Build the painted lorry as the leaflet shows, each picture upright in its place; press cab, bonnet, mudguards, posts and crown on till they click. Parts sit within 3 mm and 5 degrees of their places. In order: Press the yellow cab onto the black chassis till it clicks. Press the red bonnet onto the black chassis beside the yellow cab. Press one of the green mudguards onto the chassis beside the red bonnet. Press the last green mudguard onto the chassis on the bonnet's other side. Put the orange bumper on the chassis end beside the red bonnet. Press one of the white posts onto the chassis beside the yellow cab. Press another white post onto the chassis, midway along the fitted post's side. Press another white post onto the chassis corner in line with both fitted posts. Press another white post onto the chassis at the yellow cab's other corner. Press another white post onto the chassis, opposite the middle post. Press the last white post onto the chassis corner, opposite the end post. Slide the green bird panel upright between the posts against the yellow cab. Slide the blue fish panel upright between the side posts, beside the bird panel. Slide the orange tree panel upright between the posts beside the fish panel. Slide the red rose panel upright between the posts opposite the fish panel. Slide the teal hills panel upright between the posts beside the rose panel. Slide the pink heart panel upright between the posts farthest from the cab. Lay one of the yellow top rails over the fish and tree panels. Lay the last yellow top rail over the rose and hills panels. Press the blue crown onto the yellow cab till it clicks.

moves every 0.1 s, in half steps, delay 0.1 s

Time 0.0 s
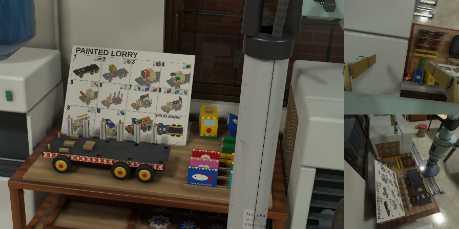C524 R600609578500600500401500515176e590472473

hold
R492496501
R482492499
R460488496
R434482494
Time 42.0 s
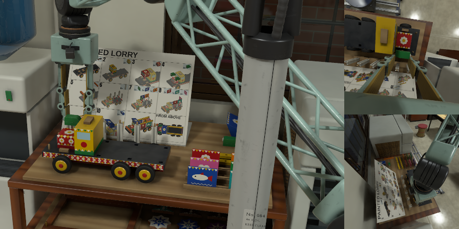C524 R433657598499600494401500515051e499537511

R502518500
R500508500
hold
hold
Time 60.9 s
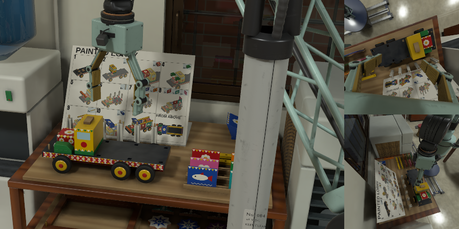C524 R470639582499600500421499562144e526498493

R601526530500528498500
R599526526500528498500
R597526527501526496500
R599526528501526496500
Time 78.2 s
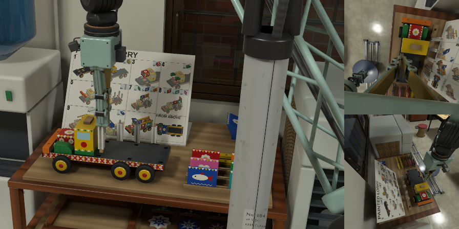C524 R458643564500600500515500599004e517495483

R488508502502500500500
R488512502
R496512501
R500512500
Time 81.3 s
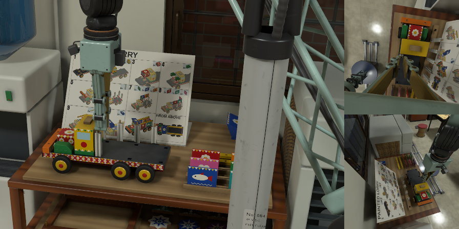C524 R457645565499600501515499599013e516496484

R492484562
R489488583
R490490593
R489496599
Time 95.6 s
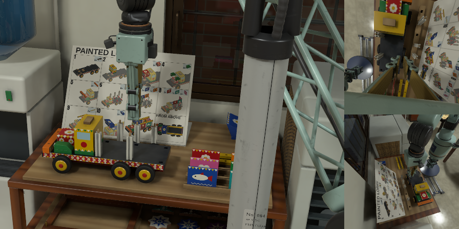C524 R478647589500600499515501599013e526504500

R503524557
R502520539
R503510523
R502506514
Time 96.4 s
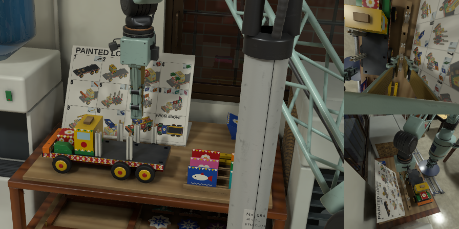C524 R479653604500600500515500599013e525515509

hold
hold
hold
R500506500
R500514498
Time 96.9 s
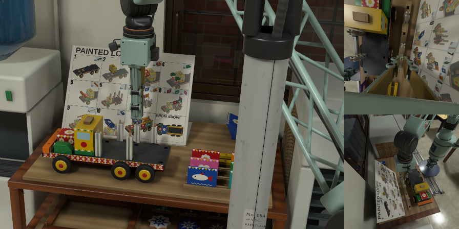C524 R479654604500600501515499599013e525514509

R500524498
R500528500
R500524500
R500514498
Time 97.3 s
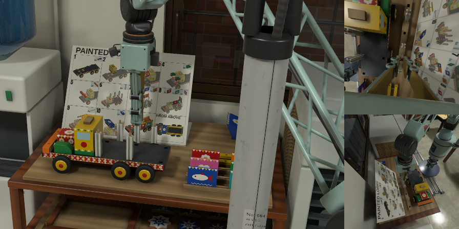C524 R479658604500600501515499599013e525516511

R500506498
R500502500
hold
R500502500498500500487
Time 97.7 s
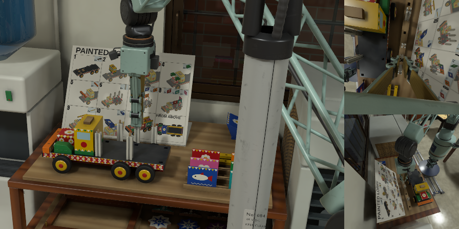C524 R479660604500600501515499599013e524517511

hold
hold
hold
hold
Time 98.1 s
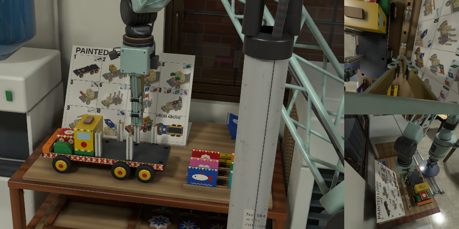C524 R479660604500600500515500599004e524517511

hold
R500500500
R500490500
R500474500
R503450496
R505436491
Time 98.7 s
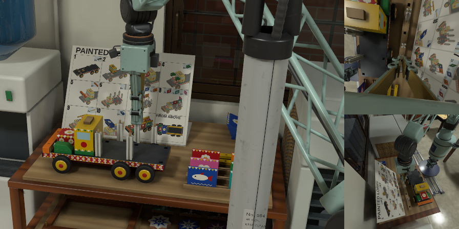C524 R479657604500600500515500599004e525516511

R513440472
R520456448
R529466428
R536466414
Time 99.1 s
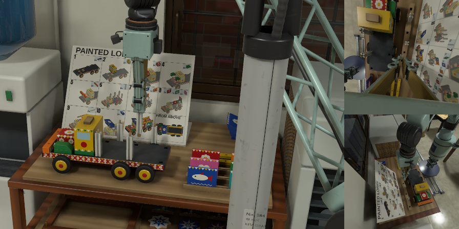C524 R482646597500600501515499599004e528506503

R539472407
R539476405496500499500
R539484407
R538492411
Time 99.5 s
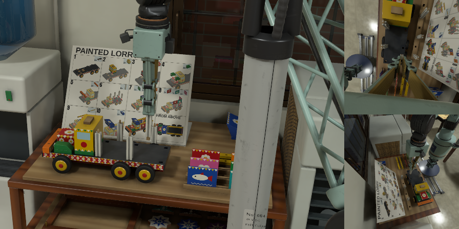C524 R490640578499600503515498599004e535490488

R532498422
R526504437
R517516458
R510526477
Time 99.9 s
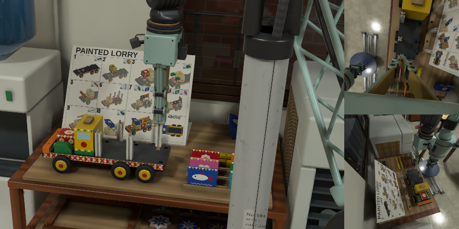C524 R497639561499600502515498599004e540481477

R503524492
R500516498
hold
R500504500
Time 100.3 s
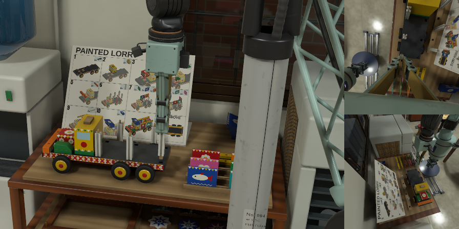C524 R499643557500600500515500599004e539482478

hold
hold
hold
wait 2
R500504500
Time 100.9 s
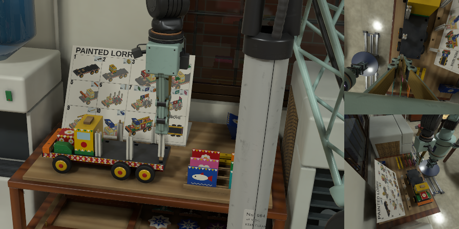C524 R499644557500600500515500599004e539482478

R500508500
R500512500
R500516500
R500520500
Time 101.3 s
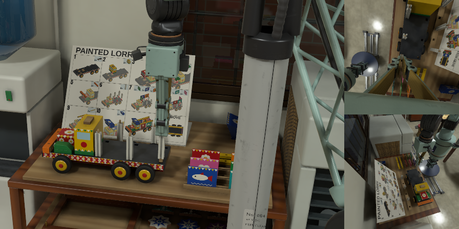C524 R499646557500600500515500599004e539482479

R500520502
R498514502
R500510500
R500516500
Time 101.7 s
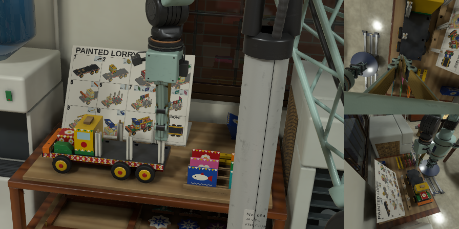C524 R499649558500600500515500599004e538484481

R500524500
R500526500
R500524500
R500518500
R500510498
R500502498
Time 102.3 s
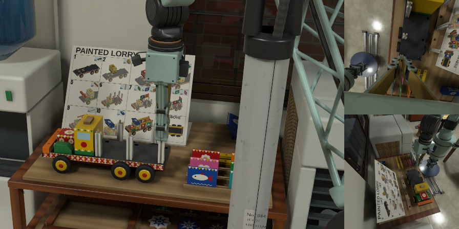C524 R499649558500600500515500599004e538484481

R500496500
hold
hold
R500498500
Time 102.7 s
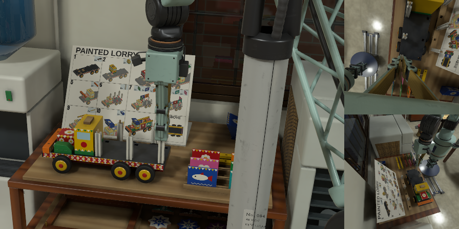C524 R499649558500600500515500599004e538484481

R500500500500500500510
R500500500500500500507
hold
hold
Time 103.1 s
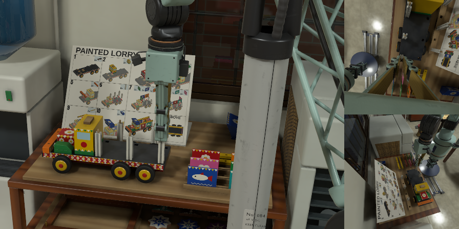C524 R499649558500600500515500599016e538484481

R500500500
R500488500
R498478502
R488476514
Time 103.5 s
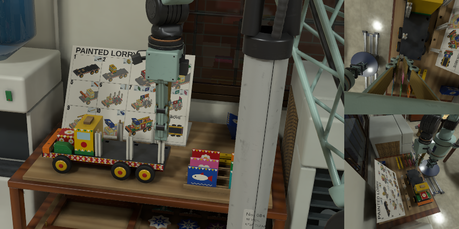C524 R499647558500600500515500599013e538483480

R475482533
R457490554
R440492572
R429498582
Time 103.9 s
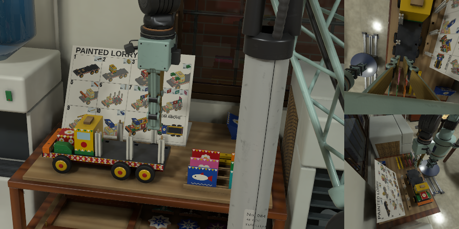C524 R491643566500600500515500599013e536485482

R424500583
R423504579502500500500
R419506578
R415510576
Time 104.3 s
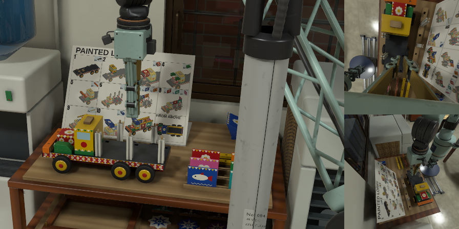C524 R475643584501600498515502599013e526499494

R414512572
R412516569
R411518567
R412520561
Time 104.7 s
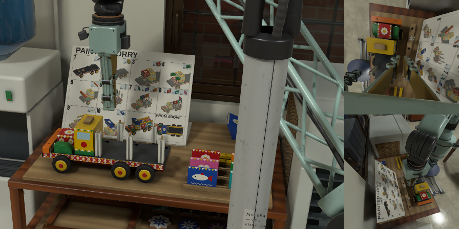C524 R456645599501600498515502599013e515516505

R419524552
R440532537
R464536525
R484530512
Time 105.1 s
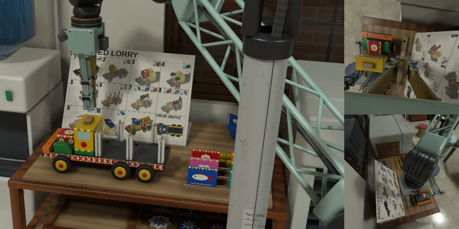C524 R441651609502600498515501599013e503539515

R495518505
R500508500
R500504500
hold
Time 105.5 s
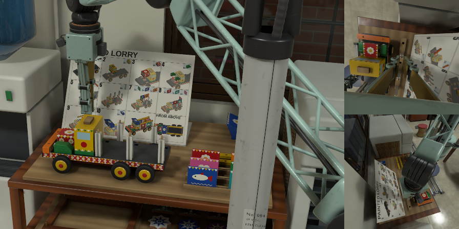C524 R440654610500600500515500599013e502539515

hold
R500502500
hold
hold
hold
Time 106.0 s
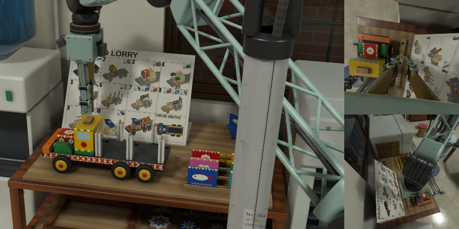C524 R440654610500600500515500599013e503539515

R500506500
R500512500
R500522498
R500528498
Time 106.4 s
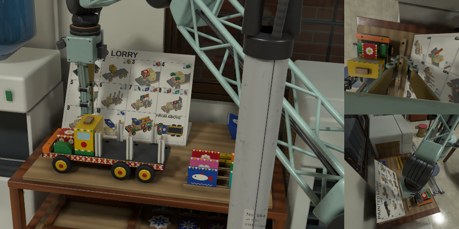C524 R440656610500600500515500599013e502539515

R500524500
R500514500
hold
R500502500
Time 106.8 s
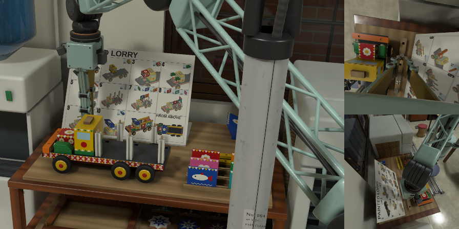C524 R440660610500600500515500599013e502541515

hold
R500502500500500500487
hold
hold
hold
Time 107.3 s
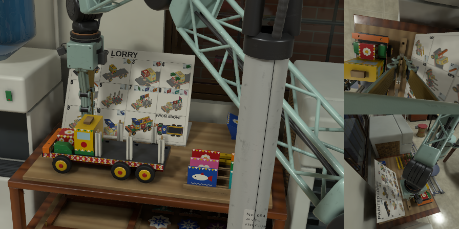C524 R440660610500600500515500599005e502541515

R500500500
R500490500
R502474500
R506456499
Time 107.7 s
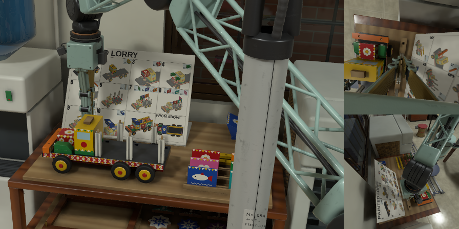C524 R440659610500600500515500599004e502540515

R513444494
R528436486
R542426478
R551422470
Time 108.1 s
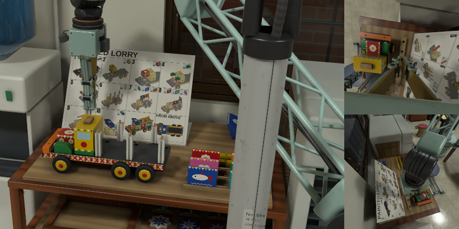C524 R443648608500600501515499599004e505532512

R554418462
R550418453
R544424448
R535442447
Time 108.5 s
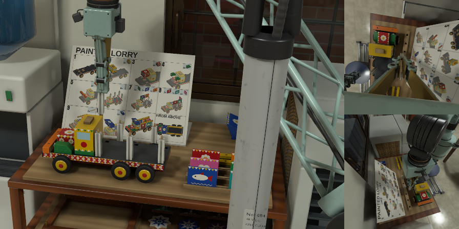C524 R456628599498600502515498599004e517508499

R524464449
R515500456
R509536465
R505568479
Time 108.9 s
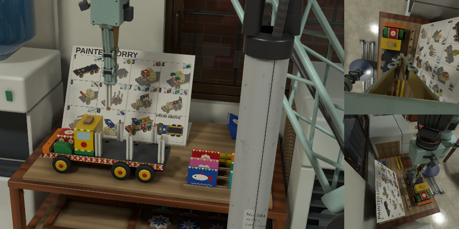C524 R461622589499600501515499599004e520501493

R502578488
R501570496
R500552498
R500530500
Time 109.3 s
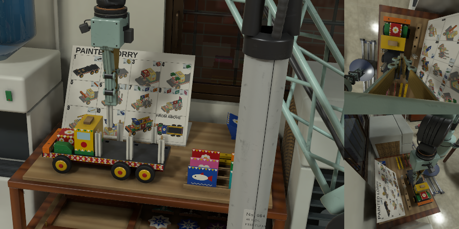C524 R461638586500600500515500599004e518504496

R500516500
R500508498
hold
R500500500
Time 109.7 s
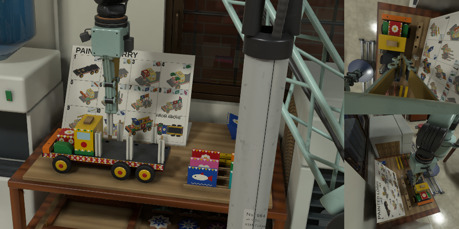C524 R461643586500600500515500599004e518505496

hold
hold
R491506503
R483510503
R488514502
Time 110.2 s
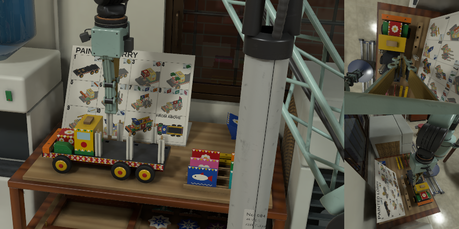C524 R461643586500600500515500599004e517506497

R496512501
R500512500
R500512500
R500516500
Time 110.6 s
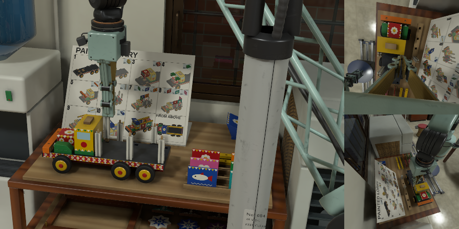C524 R459646587500600500515500599004e516508498

R500518500
R500516500
R500512500
R500518500
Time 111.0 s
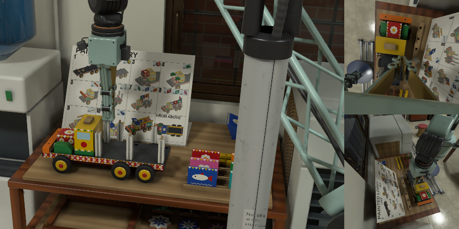C524 R459649587500600500515500599004e515509499

R500524500500502500500
R500526500
hold
R500518500
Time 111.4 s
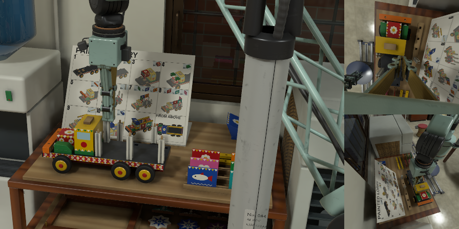C524 R459649587499600501516499599004e515509499

R500510500
R500504500
R500498500
R500496500
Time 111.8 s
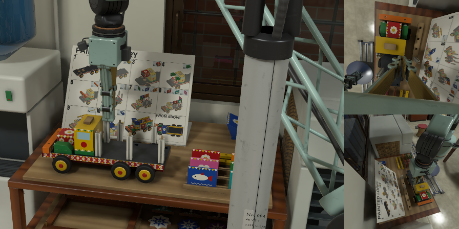C524 R459649587499600500516500599004e516509498

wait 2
R500498500
R500500500500500500510
R500500500500500500507
hold
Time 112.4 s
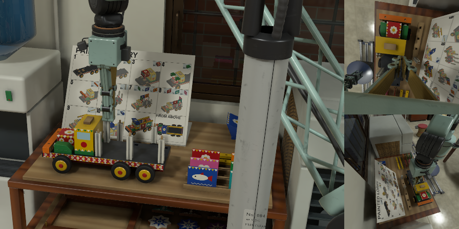C524 R459649587500600500516500599005e515509498

hold
R500500500
R504492501
R508482501
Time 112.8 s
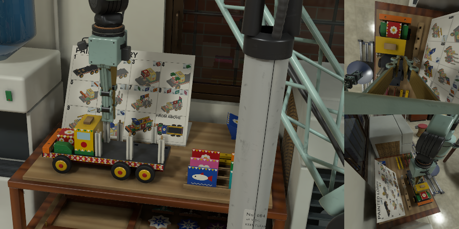C524 R459648587500600500516500599013e516508498

R511478510
R512482524
R517490549
R520498570
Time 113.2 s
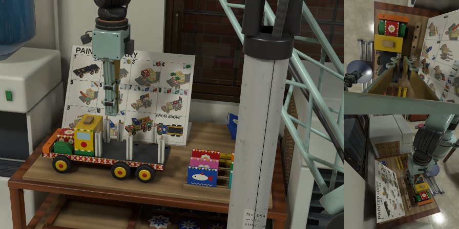C524 R462644590500600500516500599013e517508499

R519516574
R514532563
R510540540
R505538517
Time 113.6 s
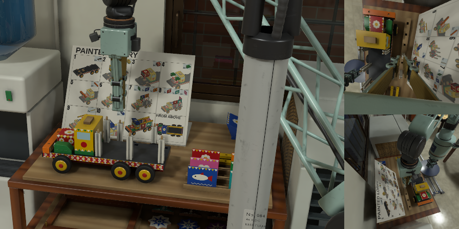C524 R465648605500600499516501599013e518518509

R499528504
R500516500
R500508500
hold
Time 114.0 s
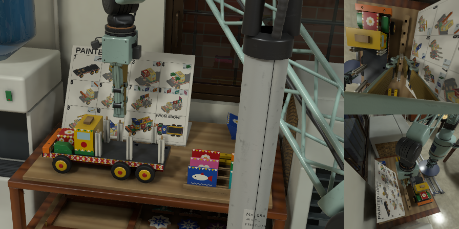C524 R466654606500600500516500599013e518521511

hold
R500502500
hold
hold
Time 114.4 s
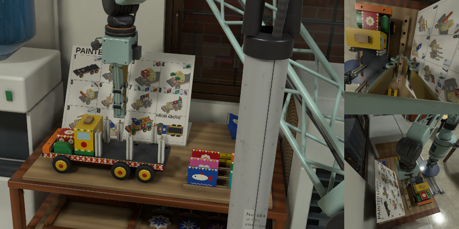C524 R466654606500600500516500599013e518521511

hold
R500506500500498500500
R498514500
R498524500
R500528500
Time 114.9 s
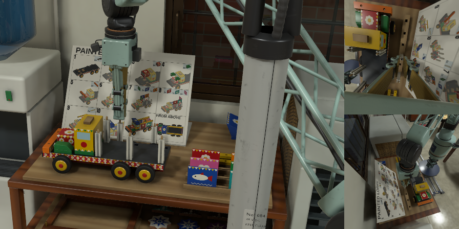C524 R465656606500600500515500599013e518522511

R500522500
R500512500
R500504500
R500504500500500500494
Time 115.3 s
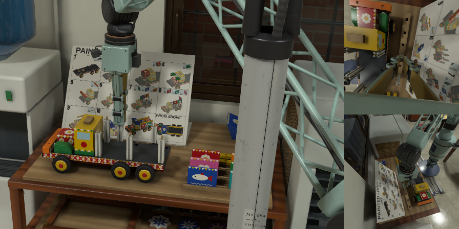C524 R465660606500600500515500599013e517524513

R500504500500500500494
R500504500500500500494
hold
R500502500500500500494
hold
